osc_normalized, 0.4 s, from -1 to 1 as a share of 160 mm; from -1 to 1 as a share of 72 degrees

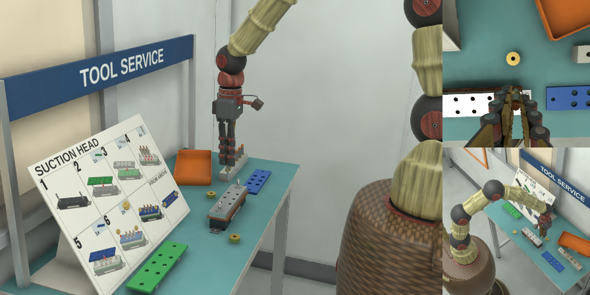R 566 -138 131, -1 2 -100, 11 -99 -2, 9. Base. Camera 45 985 605, 41 -85 -34, -90 -44 3

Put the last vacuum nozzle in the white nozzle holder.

[0.311, -0.609, -0.114, 0.000, 0.000, 0.000, 1.00, 0.000, 0.000, 0.000]
